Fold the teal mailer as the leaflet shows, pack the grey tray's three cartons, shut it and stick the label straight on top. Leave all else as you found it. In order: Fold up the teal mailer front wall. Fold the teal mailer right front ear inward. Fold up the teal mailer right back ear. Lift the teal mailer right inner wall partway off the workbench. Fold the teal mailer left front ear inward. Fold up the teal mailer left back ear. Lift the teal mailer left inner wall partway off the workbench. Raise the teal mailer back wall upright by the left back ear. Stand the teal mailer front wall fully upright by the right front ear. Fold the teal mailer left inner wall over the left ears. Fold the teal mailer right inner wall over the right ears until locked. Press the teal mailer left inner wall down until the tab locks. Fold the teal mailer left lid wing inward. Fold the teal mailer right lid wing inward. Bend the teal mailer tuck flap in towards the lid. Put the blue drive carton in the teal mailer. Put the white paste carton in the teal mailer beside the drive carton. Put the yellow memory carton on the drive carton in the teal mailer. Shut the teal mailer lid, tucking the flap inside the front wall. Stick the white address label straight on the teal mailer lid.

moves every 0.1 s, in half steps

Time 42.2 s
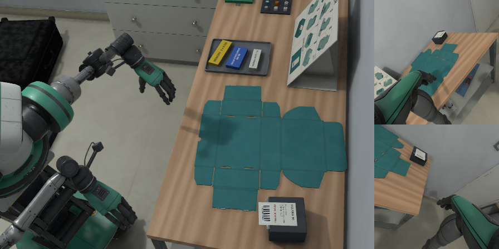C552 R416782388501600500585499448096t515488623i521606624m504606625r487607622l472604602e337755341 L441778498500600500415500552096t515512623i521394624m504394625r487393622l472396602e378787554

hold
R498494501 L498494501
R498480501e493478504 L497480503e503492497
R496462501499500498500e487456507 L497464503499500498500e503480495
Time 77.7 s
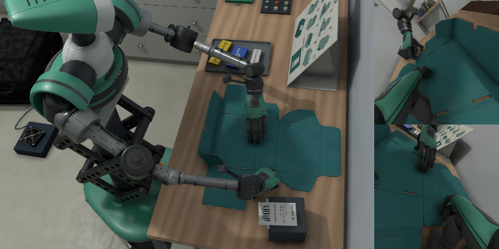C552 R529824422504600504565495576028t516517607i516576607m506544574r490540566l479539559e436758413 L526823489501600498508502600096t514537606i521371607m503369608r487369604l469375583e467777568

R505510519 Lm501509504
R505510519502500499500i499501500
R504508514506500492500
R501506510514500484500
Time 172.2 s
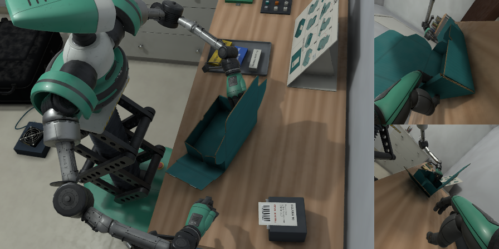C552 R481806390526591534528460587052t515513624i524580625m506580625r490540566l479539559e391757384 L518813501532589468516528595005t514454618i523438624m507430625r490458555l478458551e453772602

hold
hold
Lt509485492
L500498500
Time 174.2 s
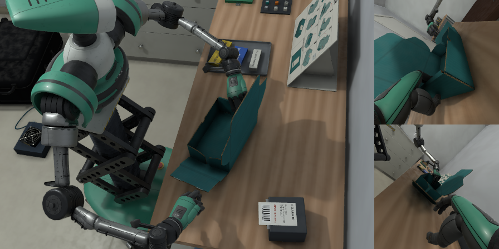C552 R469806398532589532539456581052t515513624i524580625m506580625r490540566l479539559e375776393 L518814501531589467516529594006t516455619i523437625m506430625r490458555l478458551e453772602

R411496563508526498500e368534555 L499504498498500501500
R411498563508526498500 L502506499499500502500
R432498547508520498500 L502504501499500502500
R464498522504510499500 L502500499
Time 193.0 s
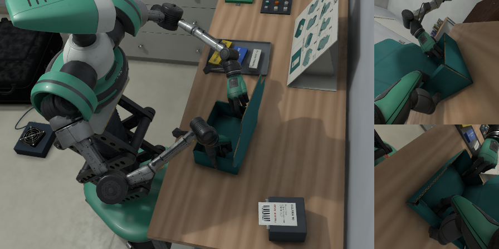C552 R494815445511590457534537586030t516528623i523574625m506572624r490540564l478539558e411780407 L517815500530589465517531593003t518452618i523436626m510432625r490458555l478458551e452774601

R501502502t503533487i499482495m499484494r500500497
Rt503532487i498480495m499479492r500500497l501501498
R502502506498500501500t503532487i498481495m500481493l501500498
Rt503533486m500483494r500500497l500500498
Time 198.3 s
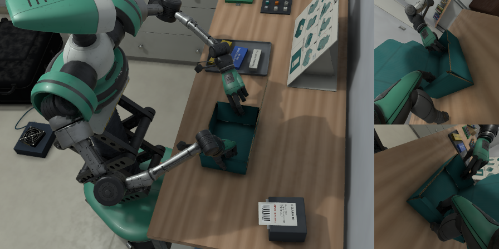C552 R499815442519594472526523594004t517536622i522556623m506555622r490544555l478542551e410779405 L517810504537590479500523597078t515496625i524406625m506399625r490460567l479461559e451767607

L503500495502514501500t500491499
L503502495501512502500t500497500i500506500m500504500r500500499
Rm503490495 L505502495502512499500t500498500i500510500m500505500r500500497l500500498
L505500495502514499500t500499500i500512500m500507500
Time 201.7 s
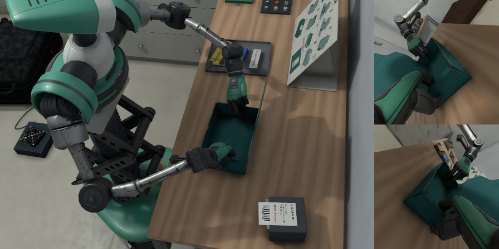C552 R499812440534594493529496596015t515532625i524562626m507563625r490540566l478539559e399782402 L517811499531594483530507595005t516457621i524438625m506437623r490457556l478458551e461769596

Rm500498499 L500504500502500499500t500498499i499505498
Ri499498499 L500504500506500498500t500499500i500501500m500501500
R500500500498500501500 L500506500510500497500t500500499i500499500m499500500
Rm499497500 L501506502512500497500t500501500i500499500m499499500
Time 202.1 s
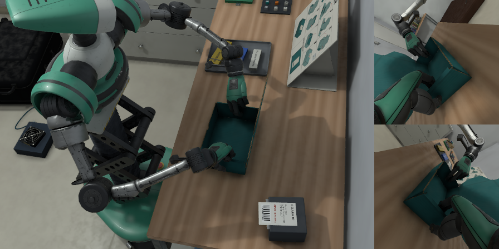C552 R499812440534594493529497596015t515532625i523562625m507563625r490540566l478539559e399782402 L517811499532594486530504595008t516459621i524436626m506436624r490457556l478458551e462769595

R498502499496500501500i500498500 L499508502514500496500t500501500i500499500m500498500
R498508499494500502500m499497499 L498512501512500497500t500502500
R500514500494500502500 L498516501510500497500i500500499
R500518500495500503500r500500501 L500518500508500498500t500501500i500501499
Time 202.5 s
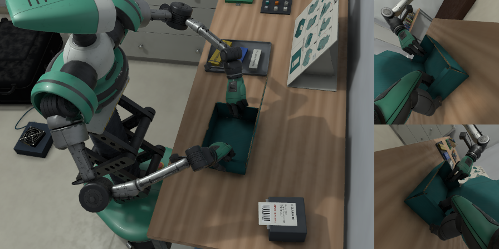C552 R499812440534594490529500596014t515532625i523562625m506562625r490540565l478539559e399782402 L517812499535594493530496595012t516460621i524434626m506434624r490457555l478458551e463768594

R499524498493500504500i500498500m500498499 L500524500508500498500m500500499r500500501
R498528499493500504500r500500503 L500530500508500500500
R498532499493500506500 L501534502508500500500i499502500r500501503
R498532499i500498499m501498500r500500504 L501532504507500502500m500501501
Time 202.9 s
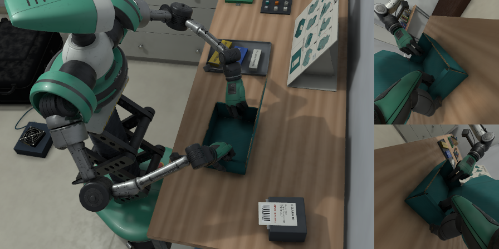C552 R499813440534593487530503595014t515532625i524562626m506562625r490540564l478539559e400781402 L517813499537593497530492595012t516461621i524434625m506434623r490457554l478458551e463769592

Lm500502501
Ri500498499r500500505 Lm500504500
Lr500501504
R498528499r500500506 L502528506505500503500
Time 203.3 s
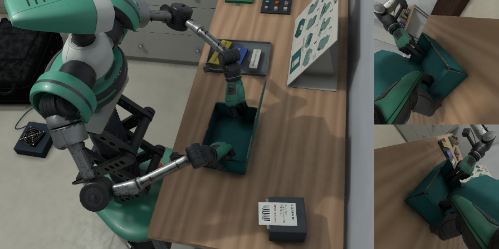C552 R499813440534593486530503595014t515532625i524561625m507561625r490540563l478539559e400781402 L517813499538593498530490595011t516461621i523435626m506436624r490457554l478458551e464769592

R498524499 L502528506511500501500m500502500r500501505
R498518499r500501507 L502526506515500500500i501501500m500503500
R497514497 L502524506517498502500t501498499m500503499r500501505
R499510498m499498499r499501507 L502524508515498500500r500500505
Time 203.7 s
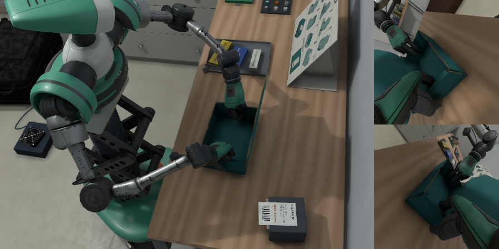C552 R498813440533593486530504595016t515532625i524563626m507563626r491540566l478539559e400781402 L517813499540592505529482594011t516461621i524435626m506437623r490458555l478458551e465768591

Rr499501506 Li500501499r500500505
R500512500i499496499 L503522510505500503500
Rm500496498r500502504 Lm499503500r500500505
hold
R500512500t500496500i499499499m500499498 L502520508t501505501i499497500m500499500r500501507l500501501
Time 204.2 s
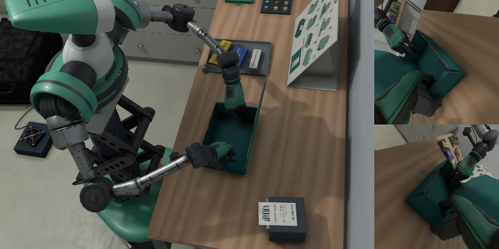C552 R498812440533593486530504595016t515532625i524563626m506563626r490540567l478539559e400781402 L517813499540591507529480594011t516461621i524434625m505437624r490457556l478458551e465768590

R499508498501498502500t500492500i499505499m500505498 L502514508499500504500t500511502i499496500m500496501r500502509l500500503
R499504498t500492500i499506499m500506498r499502503 L503508505495500505500t500514503i499496500m501494501r500501510l500501504
R500502500502500501500i500505499m500506499 L503504505493500506500t499510502i500498500m501494501r500502512e498494509
R502498499504500501500m500503501 L503500503489500507500m501497501r500501513l501502504
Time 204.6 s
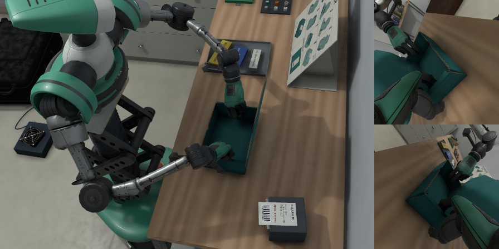C552 R498812439533594488529502596030t515524625i523569625m506570624r489541569l478539559e400781401 L517812499539592503530485594029t516475624i523430625m506430625r490460563l478460555e465767591

R502492499504500501500i501501501 L505494503484498508500r499499513
R502488499504500501500r500500499 L505490503480498509500r499497510l501501503
Rr501499497 Lt500501500r499498508
L502498501495500503500i500502500r500498506
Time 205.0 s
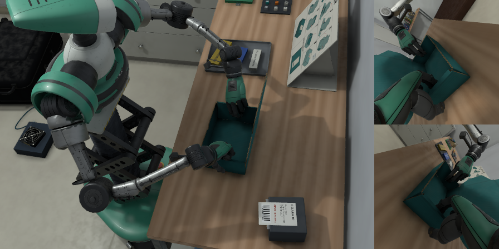C552 R498810439533594490529500596031t515524625i524570626m506570625r490541568l478539559e399781401 L517810499535594493530496595032t515476624i524428625m506430625r489459574l479461559e463767594

Lr500499503l500500501
L500502500
Lt500498501i500501500r500501493
L499502498498500501500t500497501i499500500r501501492
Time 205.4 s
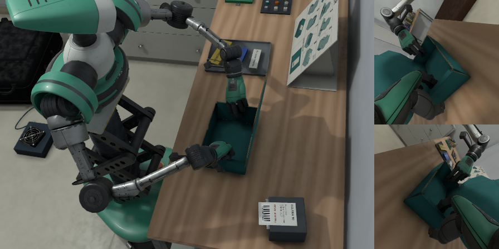C552 R498810439533594490529500596031t515524625i524570626m506570625r490540567l478539559e399781401 L517810499534594493530496595032t515476624i524429626m506430625r489459574l478461560e463767594

L499500496496500501500t500496500i499500500r501501492
L499498496494500502500t500495500i500500499
Lt500495500i501500500
L501502498496500501500
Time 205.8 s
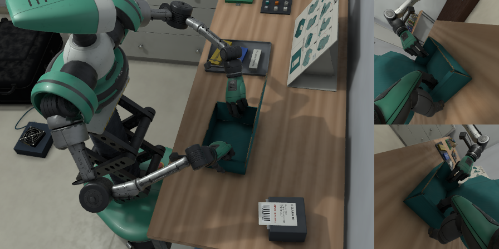C552 R498810439533594490529500596031t515524625i524570626m506570625r490540567l478539559e399781401 L517810498534594490530499595026t516470625i524428625m506430625r490460566l478461560e463768594

L499504498494500502500t499496500i500499500
L500506500495500503500t499495500
L501506502497500503500
L500504500496500501500t500496500
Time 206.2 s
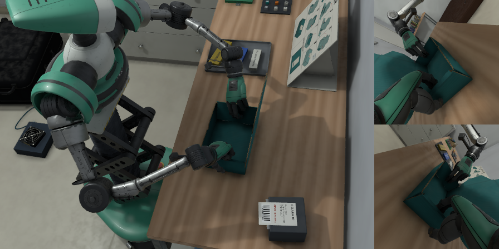C552 R498810439533594490529500596031t515524625i524570626m506570625r490540567l478539559e399781401 L517811498532594487530503595022t515466625i524427625m506430625r490460566l478461560e462768595

L500504500496500501500t501497499i500501500m500502500
L500504500t502482493i499509499m500509497r500500498l501500498
Lt504468484i498516496m499516494r500500497
Lt506463479i498519494m499519491l501500497
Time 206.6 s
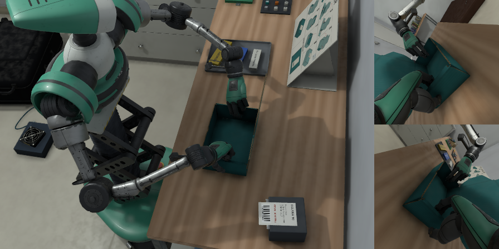C552 R498811439533594490529500596031t515524625i524570626m506570625r490540567l478539559e399781401 L517811498532594486530505595004t516455621i523435624m506436624r490459564l479461558e462769595

Lt504472484m499516493r500500497l501500497
Lt503473485i499515495m499516493
Lt502474485r499500497l500500498
L499504498504500499500t501479489i499512497m500512495r499500497l500500498
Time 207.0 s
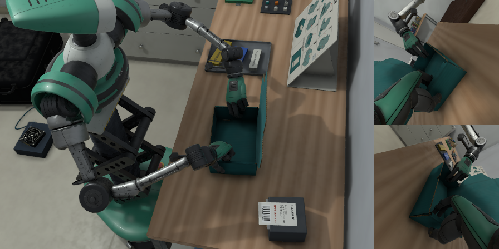C552 R498811439533594490529500596031t515524625i524570626m506570625r490540567l478539559e399781401 L517811498532594486530504595003t517454621i523435624m505437624r490460561l479461555e462769595

L499508498512500497500t500483492i499510498m500510496l500500498
L498514499514500496500t499486494i499508498m500509497r500499497l500499498
L499520498510500499500t499488495i499507498m500508497l500499498
L500528500508500500500t499488495i499506498m500506497r500499498
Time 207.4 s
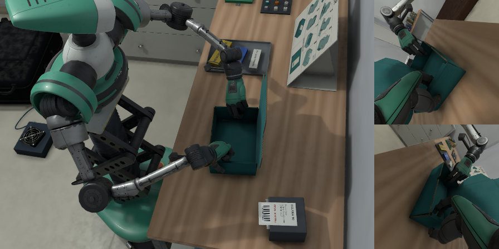C552 R498810439533594490529500596031t515524625i524570626m506570625r490540567l478539559e399781401 L517812498534594492530498595003t516455622i523436624m506438623r490459558l479460552e463768593

L500534500t499489495m500505498r500499498l500499499
L500534500507502502500t501487494i500504499
L501534502m500504499r500499499l500499499
L501532502505500503500t501487495i500503499r500499500l500499499
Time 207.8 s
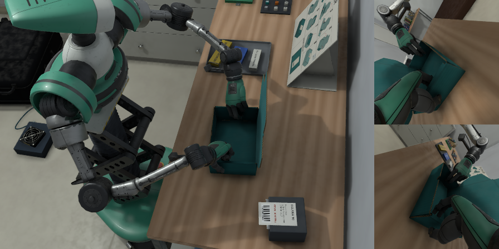C552 R498810440533594490529500596031t515524625i524570626m506570625r490540567l478539559e399781401 L517812497534594493530496595004t516456622i523436624m506438623r490458556l478459551e464768592

hold
hold
Lt501488495
Li500503500
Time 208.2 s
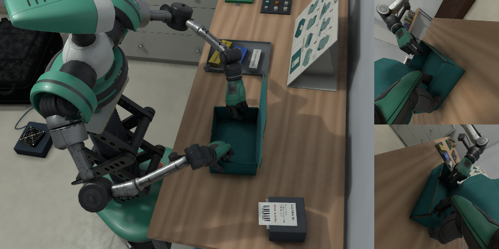C552 R498810440533594490529500596031t515524625i524570626m506570625r490540567l478539559e399781401 L517812497535593493530496595004t516456622i523436623m506438623r490457555l478458551e464768592

hold
Lt501493498i500502500m500502500
Lt500499500i500500499m500501500
Lt500501500i500499499m500499500
Lt500501500i500498500m500498500r500500501
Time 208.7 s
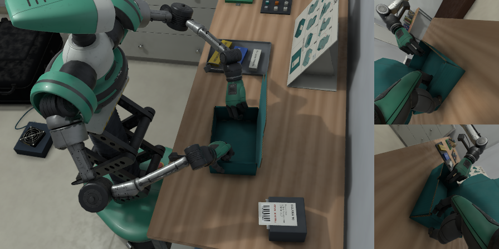C552 R498810439533594490529500596031t515524625i524570626m506570625r490540567l478539559e399781401 L517813497535593493530496595007t516459623i523435623m506438623r490457554l478458550e464769592

L499528504t500501499i500497500m500497500
hold
Li500501500m500501500
Li500503500m500502500
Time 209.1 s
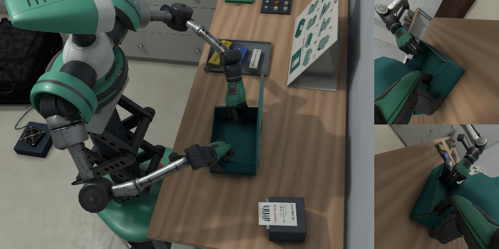C552 R498810439533594490529500596031t515524625i524570626m506570625r490540567l478539559e399781401 L517813497535593493530495595011t516461622i523433623m506436623r490457554l478458550e464769592

Li500504500
Li500504500m500501500r500500503
Lt499498500i500504500
hold
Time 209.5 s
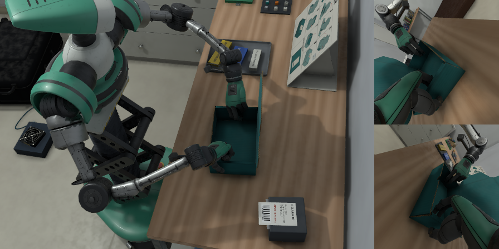C552 R498810439533594490529500596031t515524625i524570626m506570625r490540567l478539559e399781401 L517813497535593493530495595008t516461622i523437624m506438623r490457554l478458550e464769592

hold
Li499503499r500500504
Lt500498499
R502498499 L499520504t500500499i499502499m500498500
R504492499 L499508502t499511501i500497500m500495501r500501505l501502502
R506486498501498502500 L500496500t499516502i501495501m500494502r499501510l501502505
R510480497502496506500 L499484498i502494502m500495502r499502514l500501504
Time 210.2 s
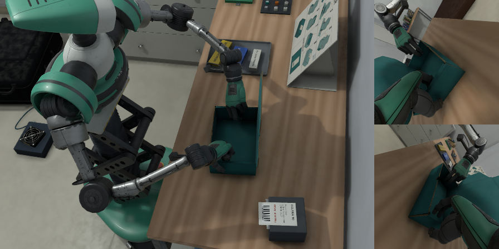C552 R498809439533594490529500596031t515524625i524570626m506570625r490540567l478539559e400780401 L517813497534594495530495595020t515469623i523435624m506433624r490458559l478460553e464769592

R515474494504492514500 L499472496502496506500r499500511l500501506
R522468490503486520500 L495458495500488516500r500500505
R527464487504484524500 L491450498500482525500i500499500m500499500r500500499l501501504
R531464486505482526500 L492448500499480529500r501502497
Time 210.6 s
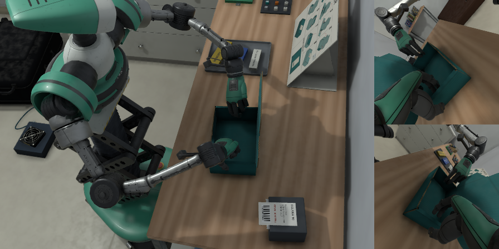C552 R502803437521598495521501598031t515524625i524570626m506570625r490540567l478539559e411776403 L515805497525597497523497597030t515476624i524431626m506431625r490458569l478461559e466766591

R524464479504486522500 L494452510499482527500
R512468468504492514500 L499458527499488519500r500501499
R502476467502496506500 L500470533501494510500r500500499
R497488480 L499484521
